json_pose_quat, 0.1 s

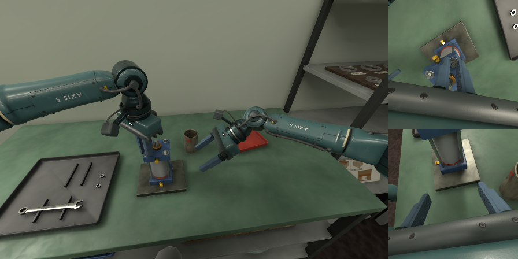R 492 -84 94, -1 77 -64, 100 0 -1, 85. L 469 80 165, 0 1 -100, 69 73 1, 13. Base. Camera 115 -11 500, 79 -10 -61, -13 -99 0
{"right": {"position": [0.492, -0.084, 0.094], "rotation": [0.304, -0.641, -0.640, -0.296], "gripper": 0.085}, "left": {"position": [0.469, 0.080, 0.165], "rotation": [0.003, -0.371, -0.929, -0.005], "gripper": 0.013}, "base": [0.000, 0.000, 0.000]}

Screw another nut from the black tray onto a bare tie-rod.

{"left": {"position": [0.469, 0.079, 0.165], "rotation": [0.004, -0.225, -0.974, -0.004], "gripper": 0.028}}
